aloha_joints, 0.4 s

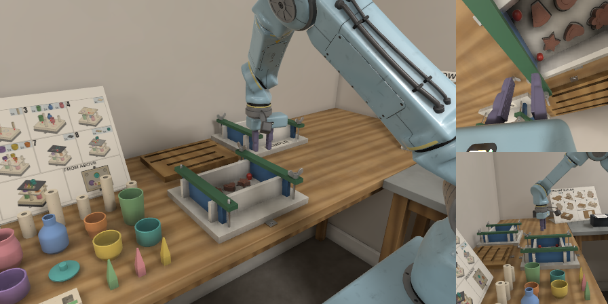R joints -28 43 -44 100 20 61 -32, 581 -10 922, 0 0 -100, 28 96 0, 28. Torso joints 498. Camera -42 525 1251, 75 -53 -39, -58 -82 -1
[-0.489, 0.748, -0.768, 1.750, 0.355, 1.062, -0.556, 0.39, 0.498]

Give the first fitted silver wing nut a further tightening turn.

[-0.471, 0.493, -0.629, 2.129, 0.267, 0.765, -1.069, 0.39, 0.498]
